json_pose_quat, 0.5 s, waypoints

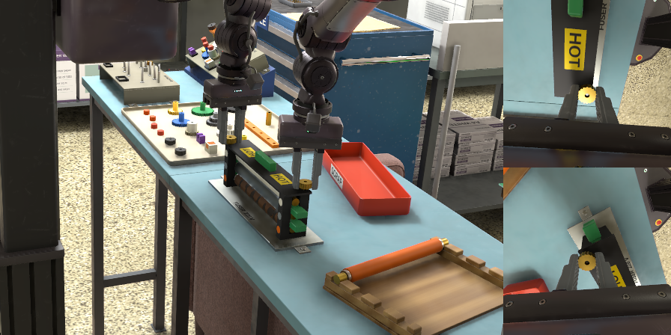R 376 -130 114, 0 0 -100, -93 38 0, 23. L 335 123 115, 0 0 -100, -100 0 0, 23. Base. Camera -332 -1357 706, 41 83 -37, 91 -41 6
{"right": {"position": [0.376, -0.130, 0.114], "rotation": [0.000, -0.559, 0.829, -0.001], "gripper": 0.023}, "left": {"position": [0.335, 0.123, 0.115], "rotation": [0.000, 0.706, -0.708, 0.000], "gripper": 0.023}, "base": [0.000, 0.000, 0.000]}

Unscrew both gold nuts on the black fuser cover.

{"right": {"position": [0.376, -0.130, 0.115], "rotation": [0.001, -0.917, 0.399, 0.000], "gripper": 0.000}, "left": {"position": [0.335, 0.123, 0.114], "rotation": [0.001, 0.977, -0.215, 0.000], "gripper": 0.000}}
